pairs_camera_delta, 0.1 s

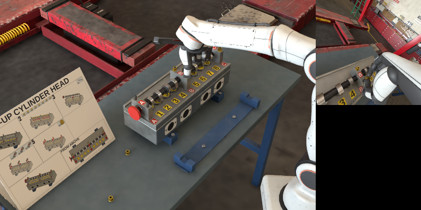R 111 -123 1550, 0 73 68, 19 -67 72, 1, tips 25 49 154, 26 80 156, 9 64 89, -14 61 79, -31 59 72. Base. Camera 1178, 0 -73 -68

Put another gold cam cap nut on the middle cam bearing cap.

position x=-2 y=+2 z=+3 rotation rx=+0.5 ry=+0.0 rz=-0.7 grip=-1 thumb thumb_x=+0 thumb_y=+5 thumb_z=-2 index index_x=+1 index_y=-6 index_z=-3 middle middle_x=+0 middle_y=-1 middle_z=+0 ring ring_x=+0 ring_y=+0 ring_z=+0 little little_x=+1 little_y=+0 little_z=+0 | base forward=+0 left=+0 turn_left=+0.0
